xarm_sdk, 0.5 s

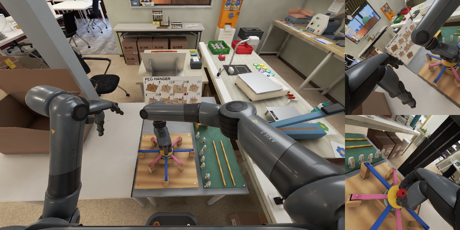R 457 33 125, 1 1 -100, -97 -25 -1, 24, tips 16 27 123, 25 67 124, 6 68 124, -14 43 57. L 459 254 342, -1 1 -100, -94 34 1, 96, tips 17 13 122, 29 -106 123, 6 -107 125, -18 -107 121. Base. Head 0 49. Camera 127 1 759, 66 0 -75, 0 -100 0
right.set_servo_cartesian([457.1, 32.6, 125.1, -179.2, 0.5, -75.5])
right.set_gripper_position(211)
right.move_thumb(16.2, 27.2, 123.1)
right.move_index(25.3, 67.0, 124.2)
right.move_middle(5.6, 68.2, 124.3)
right.move_ring(-13.6, 43.1, 56.5)
left.set_servo_cartesian([458.6, 254.4, 342.3, 179.3, 0.1, -109.6])
left.set_gripper_position(850)
left.move_thumb(16.9, 12.6, 122.0)
left.move_index(29.1, -106.0, 123.5)
left.move_middle(5.6, -106.9, 124.6)
left.move_ring(-18.0, -107.0, 121.0)
base.move(0.0, 0.0, 0.0)
head.move(-0.1, 48.6)

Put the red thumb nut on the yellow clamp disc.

right.set_servo_cartesian([453.4, 30.7, 122.5, -179.1, 1.1, -139.2])
right.set_gripper_position(79)
right.move_thumb(17.8, 39.0, 120.2)
right.move_index(24.4, 60.6, 122.5)
right.move_middle(5.6, 62.6, 122.2)
right.move_ring(-13.5, 43.2, 56.6)
left.set_servo_cartesian([459.4, 253.5, 342.3, 179.3, 0.1, -109.6])
